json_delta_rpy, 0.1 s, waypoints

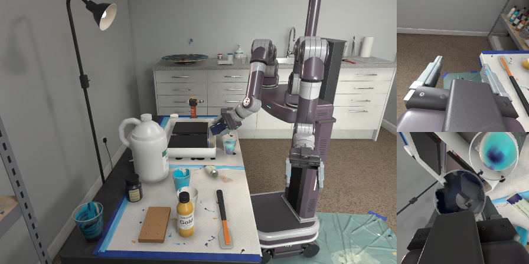R 418 104 143, 56 -49 -67, -24 68 -70, 63. L 254 616 150, 37 80 -47, 91 -42 0, 86. Base. Camera 682 1255 648, -13 -90 -41, -99 15 -2

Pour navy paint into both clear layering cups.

{"right": {"position": {"x": -1.9, "y": 23.0, "z": -2.3}, "rotation": {"roll": 1.0, "pitch": 22.7, "yaw": 20.7}, "grip": 0.65}, "left": {"position": {"x": -0.1, "y": -0.5, "z": 0.9}, "rotation": {"roll": -0.1, "pitch": 0.0, "yaw": -0.5}}, "base": {"forward": -0.2, "left": -0.1, "turn_left": 0.0}}
